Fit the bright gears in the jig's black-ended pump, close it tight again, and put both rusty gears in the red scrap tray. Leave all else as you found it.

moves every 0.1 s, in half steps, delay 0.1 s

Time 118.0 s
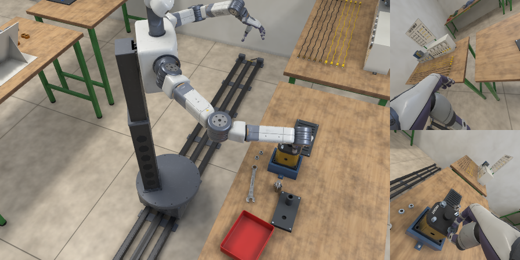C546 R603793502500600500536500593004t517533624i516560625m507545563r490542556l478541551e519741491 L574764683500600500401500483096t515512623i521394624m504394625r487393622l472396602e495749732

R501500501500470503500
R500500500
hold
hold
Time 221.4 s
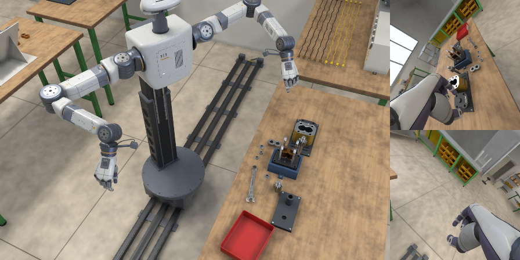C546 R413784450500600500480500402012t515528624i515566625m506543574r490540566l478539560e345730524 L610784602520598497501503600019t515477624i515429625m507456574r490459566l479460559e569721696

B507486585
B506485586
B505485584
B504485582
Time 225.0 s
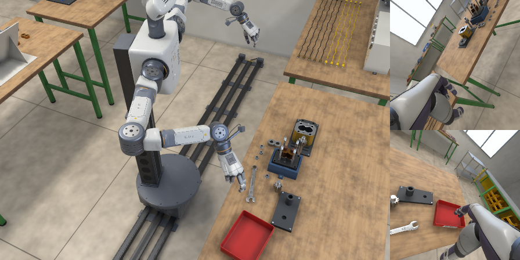C546 R531784457500600500552500415087t515496625i523598626m506599626r490540566l478539560e435730465 L575784701517598512434502575019t515477624i515429625m507456574r490459566l479460559e478721744

R571500562491454502500t500511500i500490500m500488500
R586500576490444504500t500514500i500489500m500488500
R593502583487440504500t500514500i500489500m500488500
R593502583487438504500t500511500i500489500m500488500
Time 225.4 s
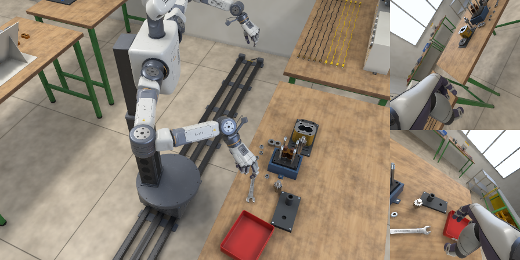C546 R546784470498600493577497436056t515513624i523584626m506584625r490540566l478539560e445732464 L575784701517598512434502575019t515477624i515429625m507456574r490459566l479460559e478721744

R591502582489440502500t500509500i500488500m500488500
R591500582489440502500t500509500i500488500m500487500e580508513
R590502583489440502500t500506500m500492500
R591504584487438504500t501504499i500497499m500497499l501500499
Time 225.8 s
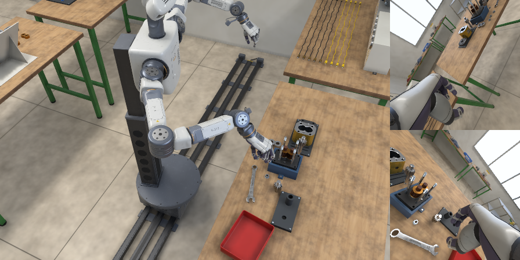C546 R564784486500599484596495473028t515525624i523569626m506568626r490540566l478539560e461736466 L575784701517598512434502575019t515477624i515429625m507456574r490459566l479460559e478721744

R589510582489440502500t500501500i500497500m500497500l501500500
R590512580487438498500t500502499i500497499m500498499
R587516580490438495500t501509498i500494499m500495498r500500498l500500498
R578518573490444495500t500499500i501500500m500499500r500500501l499500500
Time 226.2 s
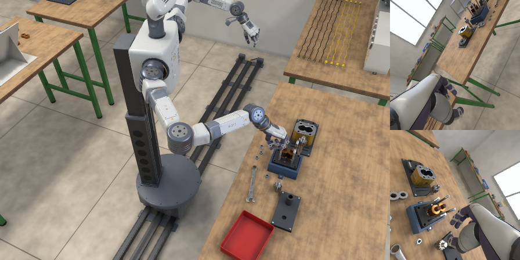C546 R582786502507597477599496516021t515529624i523564625m506564625r490540566l479539559e478738472 L575784701517598512434502575019t515477624i515429625m507456574r490459566l479460559e478721744

R564516558493456495500t500504500i500498500m500498500r500500499l500500499
R545512540493468495500t500497501i500501501m500502501r500500501l500500501
R527508524497480497500t500506499i499497499m500498499r500500499l501500500
R514506512499490499500t500498501i500501501m500501501r500500501l500500501
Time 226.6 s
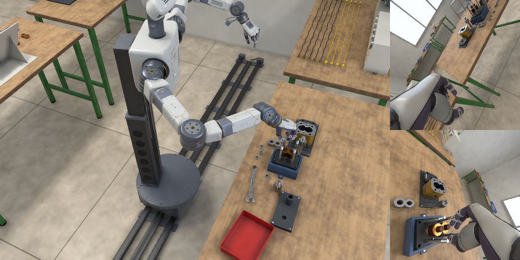C546 R594788513516596476590496543017t515531624i524563625m506563625r490540565l479539559e490740478 L576784701517598512434502575019t515477624i515429625m507456574r490459566l479460559e478721744

hold
hold
hold
Ri500500499
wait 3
R500516500
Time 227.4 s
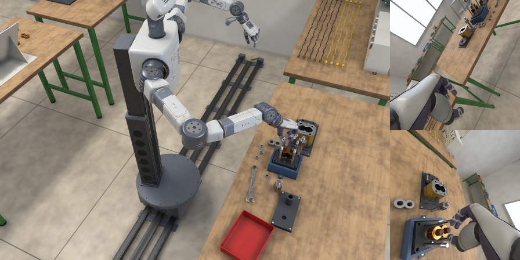C546 R596789513517596476589495545019t515530625i524564625m506564626r490540566l478539560e491741479 L575784701517598512434502575019t515477624i515429625m507456574r490459566l479460559e478721744

R499534501e497506500
R499548501
R500550500
R500546500
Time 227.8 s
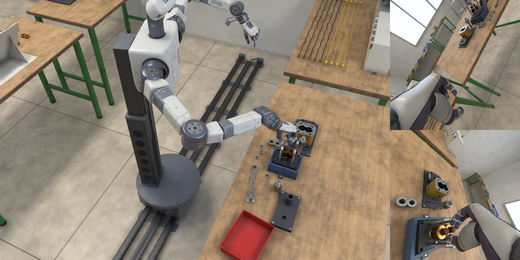C546 R595796513517596476589495545019t515530625i524564625m506564626r490540566l478539560e491742479 L575783701517598512434502575019t515477624i515429625m507456574r490459566l479460559e478721744

R500536500
R500520500
hold
hold
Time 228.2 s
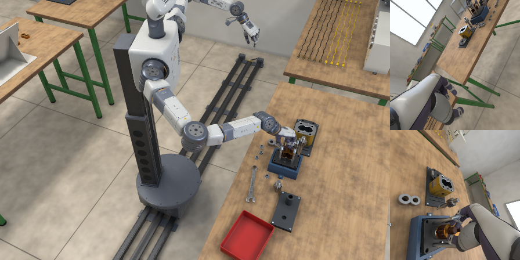C546 R595802513517596476589495545019t515530625i524564625m506564626r490540566l478539560e492745480 L575784701517598512434502575019t515477624i515429625m507456574r490459566l479460559e478721744

R500500500t500506500i500496501m500494500
hold
Rt500506500i500495500m500494500
Rt500500499i500493499m500499499
Rt500503499i500497500m500497499
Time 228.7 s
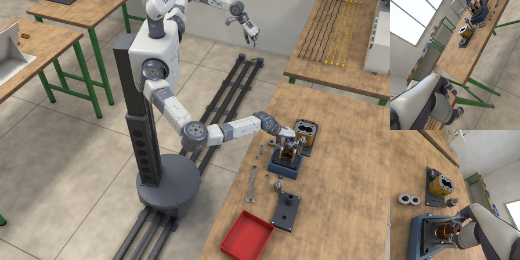C546 R595802513517596476589495545013t515533625i524560626m507560627r490540566l478539560e492745480 L575784701517598512434502575019t515477624i515429625m507456574r490459566l479460559e478721744

Rt501511497i499497499m500494498r500500499l501500499
Rt501518495i498494498m499491497r500500497l501500497
Rt502522492i498491496m499489495
Rr500500497l501500497
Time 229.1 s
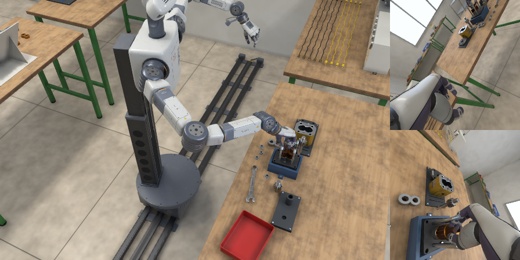C546 R596802514517596476589496545011t515533625i524558626m507560626r490540565l479539559e492745480 L575784701517598512434502575019t515477624i515429625m507456574r490459566l479460559e478721744

Rt501514496i499494498m500491496r500500497
Rr500500497l501500498
Rr500500497l500500498
Rt501515495r500500497l500500498
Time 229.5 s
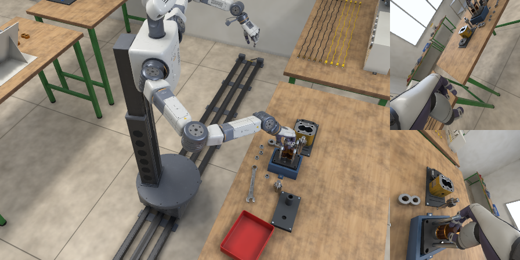C546 R595802513517596476589495545010t515534625i524558626m507560626r490540561l480539555e492745480 L575784701517598512434502575019t515477624i515429625m507456574r490459566l479460559e478721744

hold
R500496500r500501498l500501498
R500488500
R500478500
R500470500500500497500t500516494i499493497m499490495r499501499l500501499
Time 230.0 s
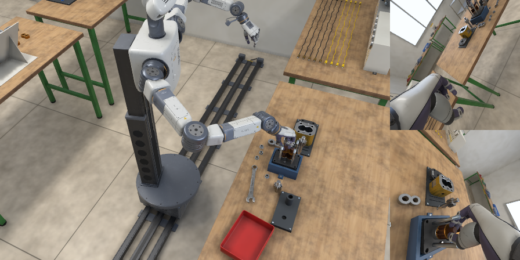C546 R595802513517596476589496545010t516534625i524558626m507560626r491540557l479540552e492745480 L575784701517598512434502575019t515477624i515429625m507456574r490459566l479460559e478721744

R497466500t500518494i499492497m499489495
R499462501t501520493i498491497r499501499l500501499
R500452503i498492497r500502499
R500442503m499488494l500501500
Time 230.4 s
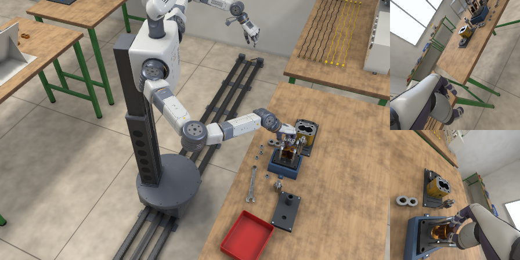C546 R595796513518595476589495545010t516534625i524558625m507560626r490541556l478541551e491743479 L575784701517598512434502575019t515477624i515429625m507456574r490459566l479460559e478721744

R500432500
R499426499e502466496
R497424500e503466497
R499422501e500466497
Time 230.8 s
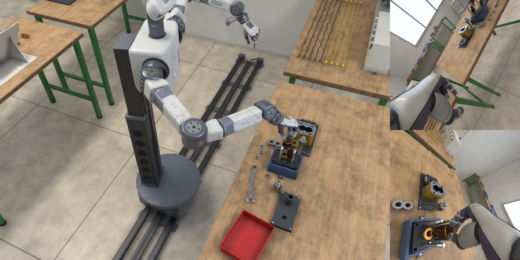C546 R595784513518595476589495545009t516534625i524558625m507560626r490543556l478542551e491738479 L576784701517598512434502575019t515477624i515429625m507456574r490459566l479460559e478721744

R489436485500508500500
R472460458500522500500
R455484427500536500500
R444502413500544500500
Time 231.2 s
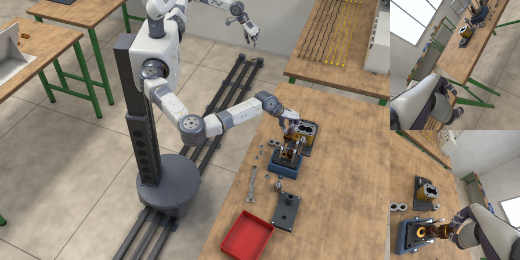C546 R594772512517595475590495542009t516534625i524558625m506560626r490543556l478542551e489733477 L576784701517598512434502575019t515477624i515429625m507456574r490459566l479460559e478721744

R440512405500546500500
R440514408501546501500
R441512410500548500500
R440514408499548501500e446494479
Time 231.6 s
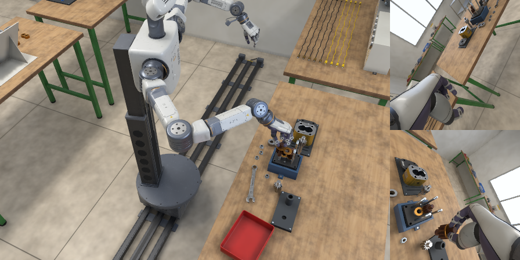C546 R582774492508596472599495510009t516534625i524558625m506559626r490543556l478542551e477734471 L575783701517598512434502575019t515477624i515429625m507456574r490459566l479460559e478721744

R442514407499548501500e453496484
R442512407500548500500e451496485
R440514405500548500500t500520493e457500488
R442514407499546501500e461496490
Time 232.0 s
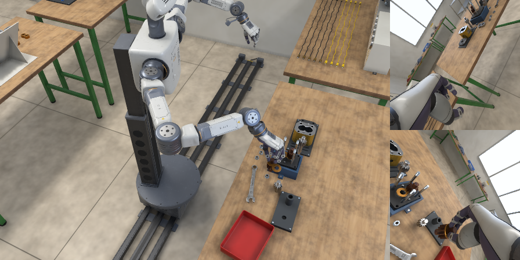C546 R571776476500596471598495481009t516534625i524558625m506559626r490543556l478542551e467733467 L575784701517598512434502575019t515477624i515429625m507456574r490459566l479460559e478721744

R442514404499548501500
R443512406499548501500
R442516407500550500500
R443522408500550500500
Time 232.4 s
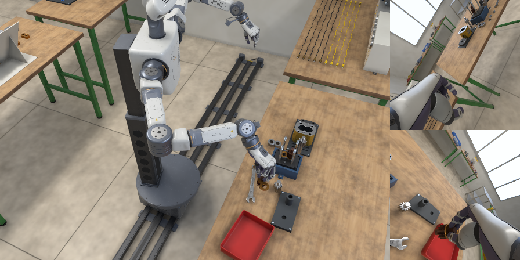C546 R558780454489596473585495447009t516534625i524558625m506560626r490543556l478542551e460733466 L575784701517598512434502575019t515477624i515429625m507456574r490459566l479460559e478721744

R447538416500554500500
R454558426499558501500
R470582449499556501500
R486598473499552501500
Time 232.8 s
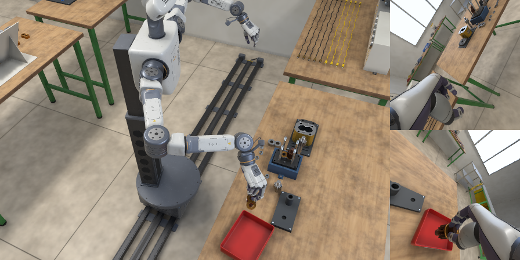C546 R547788438480596479560495420009t516534625i524558625m506560626r490543556l478542551e458735465 L575783701517598512434502575019t515477624i515429625m507456574r490459566l479460559e478721744

R499596493499542501500e553532516
R501584501499532501500e547526516
R501566501499520499500e536524513
R499556501e524518508
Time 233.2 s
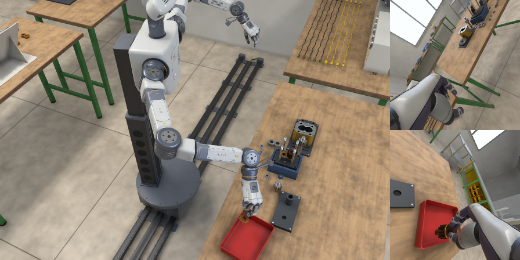C546 R545806434474596486533495406009t516534625i524558625m506560626r490543556l478542551e467741468 L576783701517598512434502575019t515477624i515429625m507456574r490459566l479460559e478721744

R499546501500502500500e514514506
R500538503
R501524501
R500510500
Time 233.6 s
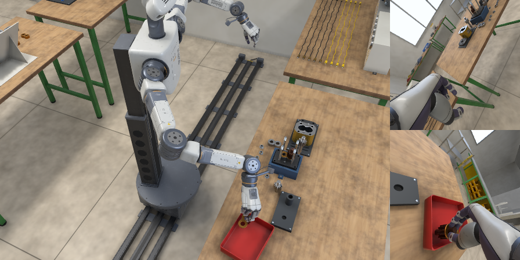C546 R545817434473596487529495404009t516534625i524558625m506560626r490543556l478542551e471744470 L575784701517598512434502575019t515477624i515429625m507456574r490459566l479460559e478721744

R499502501t499510497i499496499m500494498
R499502501t501500500i500501500m500500501
Rt500498500i500502500m500502500
Rt500496500i500504500m500504499
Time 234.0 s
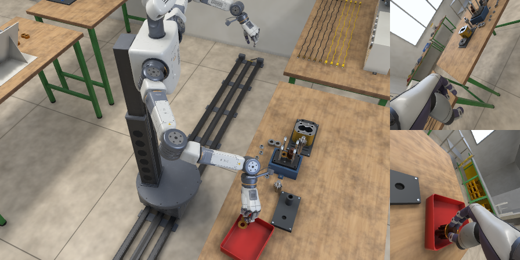C546 R545818434474596487529495405010t515534625i524558625m507560626r490543556l478542551e471745470 L575784701517598512434502575019t515477624i515429625m507456574r490459566l479460559e478721744

Rt500492500i500508500m500508499r500499502l500499501
Ri500508500m500507499r500497503l501498505
Rt500497500i500505500m500503500r500498506l500499503
Rr500499504l501498503
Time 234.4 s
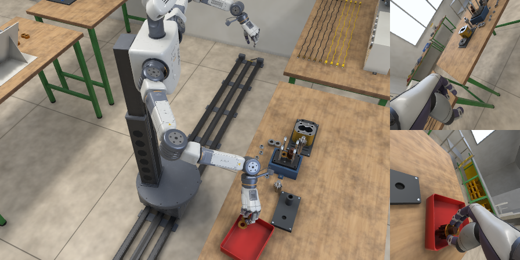C546 R545818434473596487529495405026t516526625i524566625m507568626r490541558l478541553e471745470 L575784701517598512434502575019t515477624i515429625m507456574r490459566l479460559e478721744

Rm500499500l501498503
Rr500500502
Rr500500502
Rr500500502l500500502
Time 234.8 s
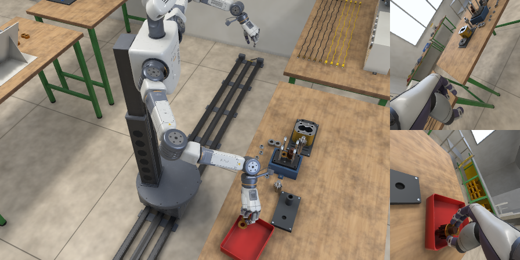C546 R545818434473596487529495405027t516526625i524568625m507568626r490540562l479538557e471745470 L575784701517598512434502575019t515477624i515429625m507456574r490459566l479460559e478721744

R500500500r500500502
R500496500r500500502
R501478501l500501501
R507456507t499504500i500496500m500496500r500500501
R520432525500490500500t500507499i500497500m500497499
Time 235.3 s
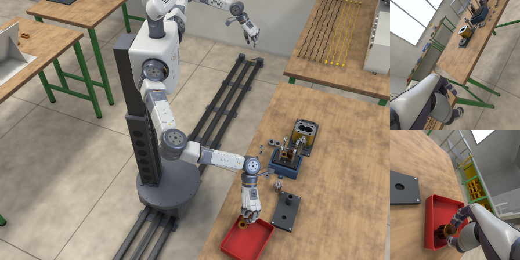C546 R545816434473596487529495405026t515526625i524568625m507567626r490540566l479539559e471744470 L575784701517598512434502575019t515477624i515429625m507456574r490459566l479460559e478721744

R532420544501480499500t500503500i500497500m500497500
R541414557501472499500
R547416563503472500500t500499500
R550420566501472501500
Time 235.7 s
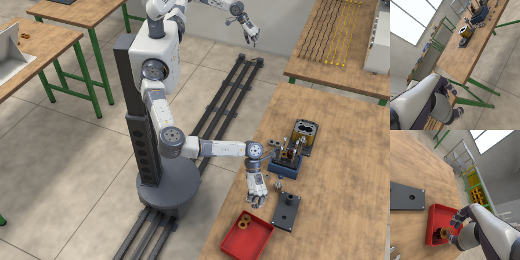C546 R551800443476596484542495410019t515530625i524564625m507564626r490540566l479539560e470740469 L575784701517598512434502575019t515477624i515429625m507456574r490459566l479460559e478721744

R552426569501470501500
R556436576503470500500e527478508
R559448579503470500500
R564464585503470500500
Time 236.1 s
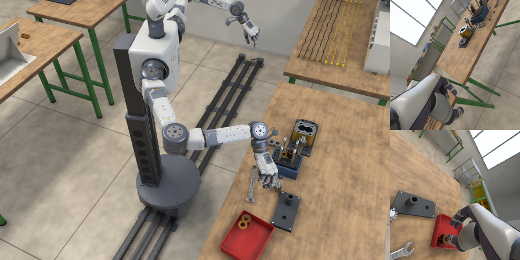C546 R562786457479596481560497420019t515530624i524564625m507564626r490540566l479539560e474736470 L575783701517598512434502575019t515477624i515429625m507456574r490459566l479460559e478721744

R567476588503470500500
R570490591503470500500
R568498589503472500500
R568504592501472499500e558498534
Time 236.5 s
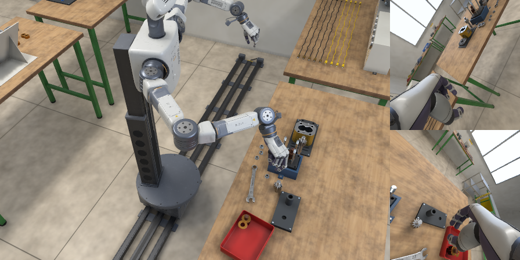C546 R576782474483596478575498434019t515530624i524564625m507564626r490540566l479539560e484736474 L575784701517598512434502575019t515477624i515429625m507456574r490459566l479460559e478721744

R567508591501472499500
R567512591500470500500
R568518589501470501500
R567522588503472500500
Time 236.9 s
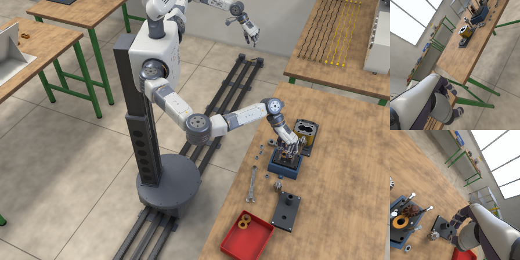C546 R589784492487596476586499450019t515530624i524564625m507564626r490540566l479539560e496736481 L575784701517598512434502575019t515477624i515429625m507456574r490459566l479460559e478721744

R562522582503474500500
R550518566501478499500
R536514548500484500500
R520508528500492500500
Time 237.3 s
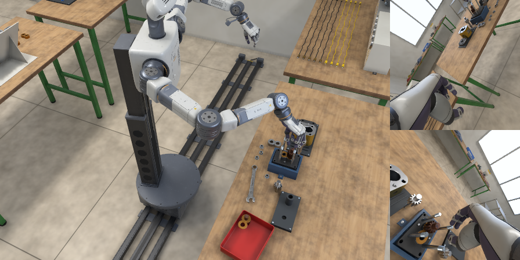C546 R601788507491597476594500465019t515530624i524564625m507564626r490540566l479539560e506739491 L576784701517598512434502575019t515477624i515429625m507456574r490459566l479460559e478721744

R512504516501494499500e508496509
R505502506
hold
hold
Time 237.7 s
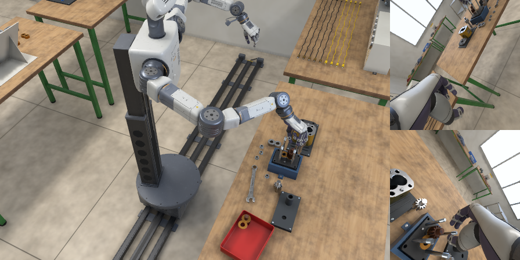C546 R603789510492597476595500468019t515530624i524564625m507564626r490540566l479539560e508739494 L575783701517598512434502575019t515477624i515429625m507456574r490459566l479460559e478721744

hold
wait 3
R500516500
R501534499499502501500
R500548500
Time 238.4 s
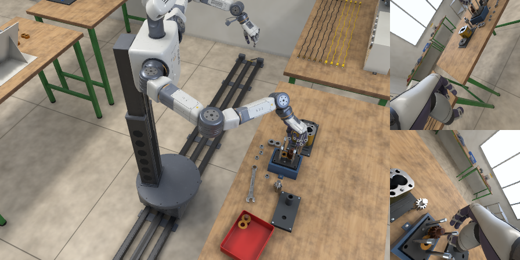C546 R603791510492597476595500468019t515530624i524564625m507564626r490540566l479539560e508739494 L575784701517598512434502575019t515477624i515429625m507456574r490459566l479460559e478721744

R500552500
R500546500
R499538499
R500520500
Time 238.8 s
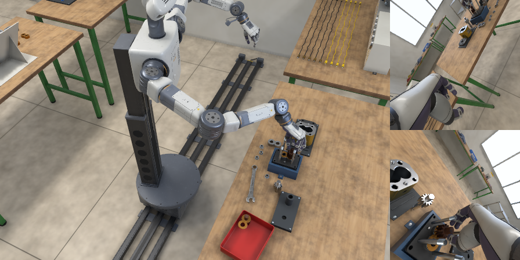C546 R603800510491596475594500467019t515530624i524564625m507564626r490540566l479539560e509744495 L575784701517598512434502575019t515477624i515429625m507456574r490459566l479460559e478721744

hold
hold
R500500500t500505500i500495500m500494500
hold
Rt500505500i500494500m500494500
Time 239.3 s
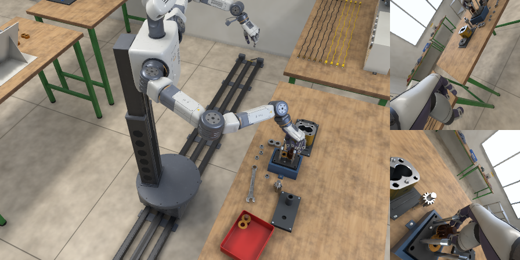C546 R603802510491596475594500467016t515531624i524563626m507562626r490540566l479539560e509745495 L575784701517598512434502575019t515477624i515429625m507456574r490459566l479460559e478721744

Rt500500499i500494500m500500499
Rt500506498i499498499m499496498
Rt501514496i499496498m499493497r500500498l500500498
Rt501517495i498495497m499492497r500500497l501500497
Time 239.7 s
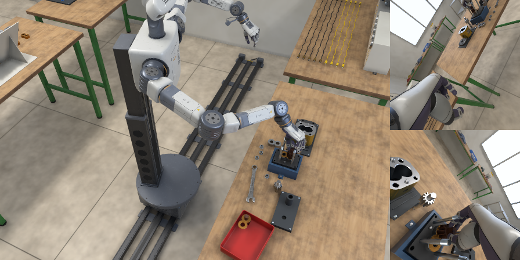C546 R603802510491596475595500467012t515531625i524558626m506559626r490540566l479539560e509745495 L575784701517598512434502575019t515477624i515429625m507456574r490459566l479460559e478721744

Ri499494498r500500497
Ri499493498r500500497l501501497
Rr500500497
Ri498492497r500500497l500500498
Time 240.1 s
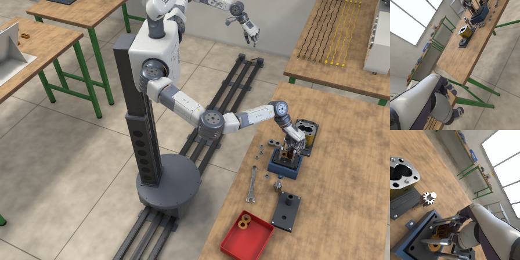C546 R603802510491596475595500467010t515534624i524559625m506559626r490540563l479539557e509745495 L575784701517598512434502575019t515477624i515429625m507456574r490459566l479460559e478721744

Rm500492496r500500497l500500498
Rt501515495l500500498
Rr500501497l500501498
R500494500l500501498
R500486500t501516495m500492497
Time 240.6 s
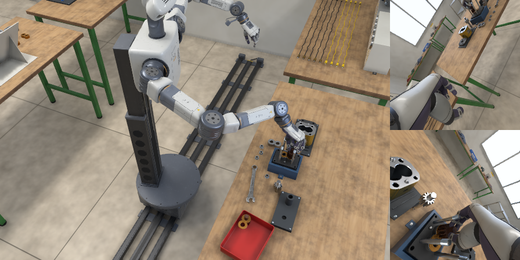C546 R603802510491596475594500467009t515534624i524559625m506558625r490540558l479540553e509745495 L575784701517598512434502575019t515477624i515429625m507456574r490459566l479460559e478721744

R500476500i498492497r499501499l500501499
R500468500t501518494i498491497m500491496
R499466501t502519493i498489496m500490495r499502499
R499462501e503478497
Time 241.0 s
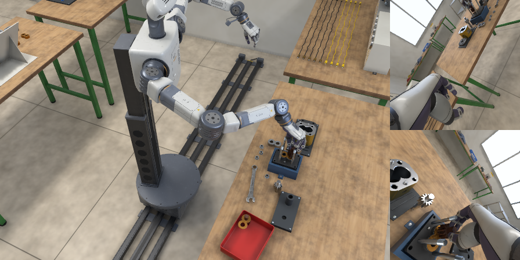C546 R603799510491597475595500467009t515534624i524559625m506559626r490541556l478542551e508744495 L576784701517598512434502575019t515477624i515429625m507456574r490459566l479460559e478721744

R500452500t501519493e502474496
R500438500e502472496
R499430501e503472497
R500424503e499466496
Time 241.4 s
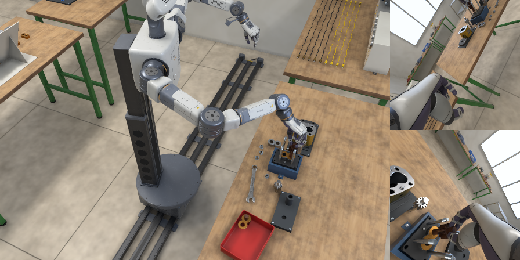C546 R603790510491596475594500467009t515534624i524559625m506558626r490543556l478542551e508740494 L576784701517598512434502575019t515477624i515429625m507456574r490459566l479460559e478721744

R499422501e500466497
R499422501e503466500
R501422501e501464501
R501424501e506466503
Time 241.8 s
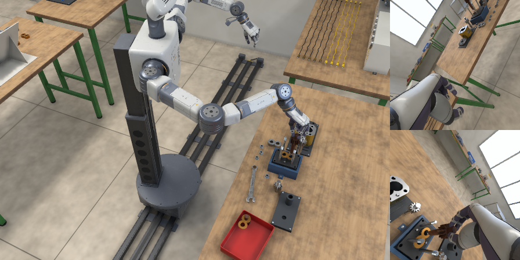C546 R603776510492597475595500467009t515535624i524559625m506558626r490543556l478542551e509733493 L576783701517598512434502575019t515477624i515429625m507456574r490459566l479460559e478721744

R499420499e504462504
R495412491500504500500
R483422467500510500500
R466448433500516500500
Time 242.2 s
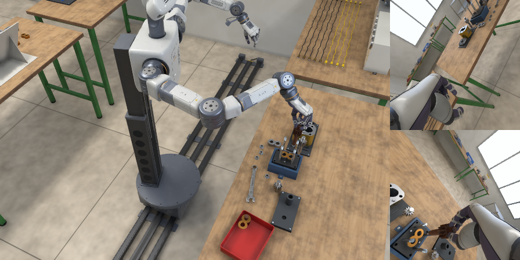C546 R603763510491597475594500467009t515535624i524559625m506558626r490543556l478542551e509726494 L576784701517598512434502575019t515477624i515429625m507456574r490459566l479460559e478721744

R453476405500520500500
R449492392500520500500
R449498395500518500500e445498452
R448498396500516500500e444500454
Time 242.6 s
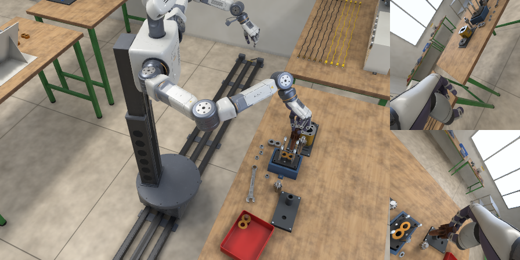C546 R597754496489597476590500457009t515535624i524559625m506558626r490543556l478542551e502724487 L576784701517598512434502575019t515477624i515429625m507456574r490459566l479460559e478721744

R449494397500516500500e449498460
R449494397500516500500e451500464
R450502399499518501500e453500470
R449510397499518501500
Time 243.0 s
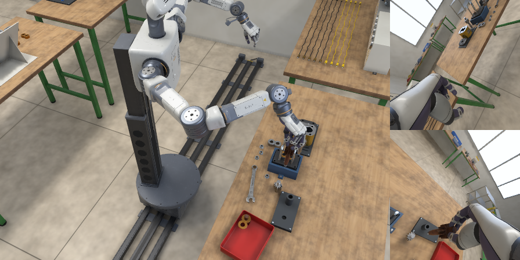C546 R585754473486597478584500446009t515535624i524559625m506558626r490543556l478542551e492724478 L575783701517598512434502575019t515477624i515429625m507456574r490459566l479460559e478721744

R452520400500518500500
R453536405500518500500
R460554415500518500500
R462570423500518500500
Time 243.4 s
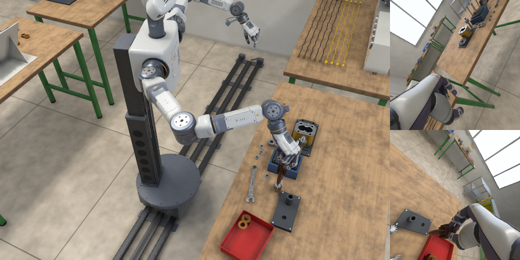C546 R575758453483597480577500436009t515535624i524559625m506558626r490543556l478542551e483726473 L575784701517598512434502575019t515477624i515429625m507456574r490459566l479460559e478721744

R467582432499518499500
R469588436499518499500
R471590442500516500500e485526495
R470590441500516500500e492522497
